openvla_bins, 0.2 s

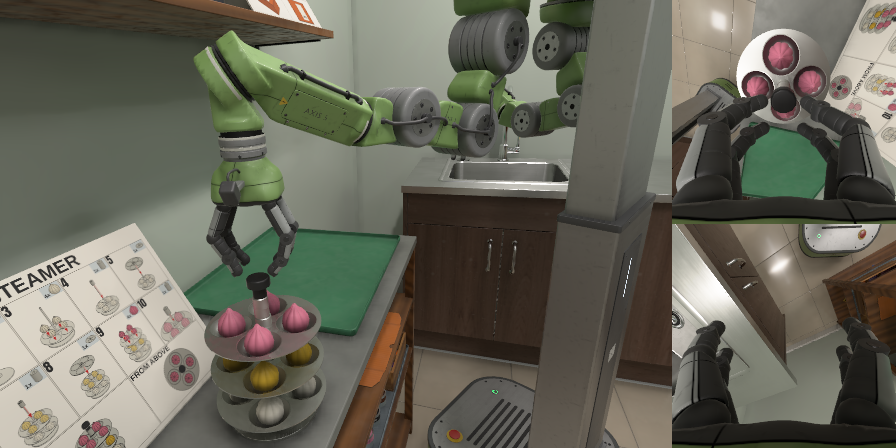R 479 -253 1468, 5 94 33, -73 27 -63, 126, tips 18 -74 147, 18 74 147, -18 74 147, -18 -74 147. L -112 53 583, 5 94 34, -100 2 9, 35, tips 19 25 147, 18 -26 147, -18 -25 147, -18 25 147. Base. Camera 490, -5 -94 -33

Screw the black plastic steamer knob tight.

128 128 128 128 128 128 255 128 128 128 128 128 128 128 128 128 128 128 128 126 118 153 129 140 132 70 128 128 128 128 128 128 128 128 128 128 128 128 128 128 128
